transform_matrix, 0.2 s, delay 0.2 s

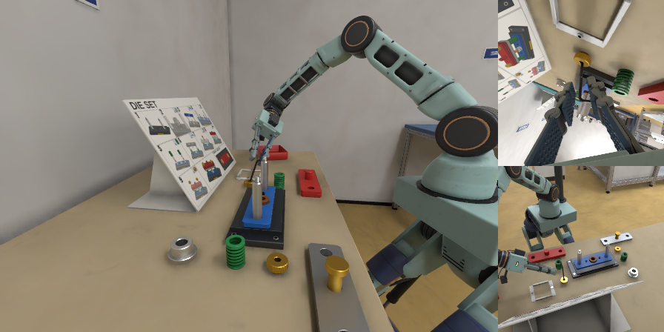R 488 -221 82, 32 77 -55, -83 -5 -56, 22. Base. Camera 565 467 272, -7 -95 -30, -100 7 -1
matrix: 0.460 -0.829 0.319 0.488 -0.633 -0.053 0.773 -0.221 -0.623 -0.557 -0.549 0.082; gripper: 0.022
base: 0.000 0.000 0.000

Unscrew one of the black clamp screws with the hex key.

matrix: 0.701 -0.640 0.314 0.485 -0.697 -0.522 0.491 -0.203 -0.150 -0.563 -0.813 0.111
